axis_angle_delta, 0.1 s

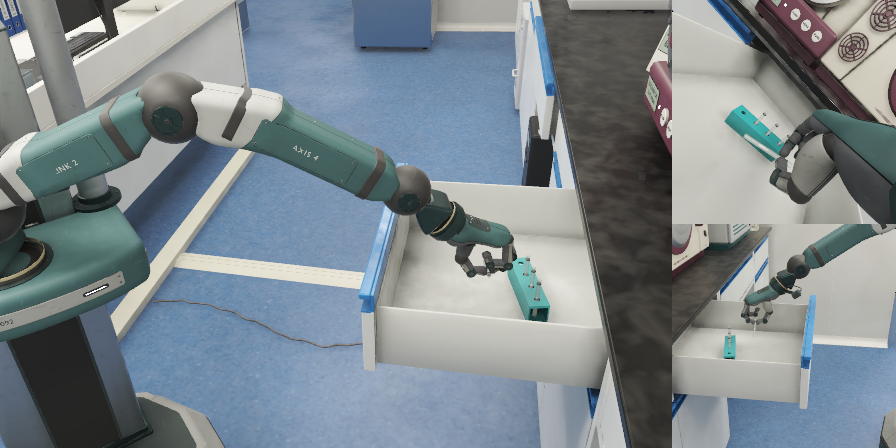R 446 678 89, 8 15 -99, 51 84 17, 0, tips 18 35 106, 19 53 108, 7 43 67. Camera 1037 31 749, -72 43 -54, 54 84 -5

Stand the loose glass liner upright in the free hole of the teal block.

position: -0.3 1.3 0.9; rotation: -0.19 -0.67 0.72 9.1; thumb: 0.0 0.3 -0.1; index: 0.0 -0.2 -0.1; middle: 0.0 0.0 0.0
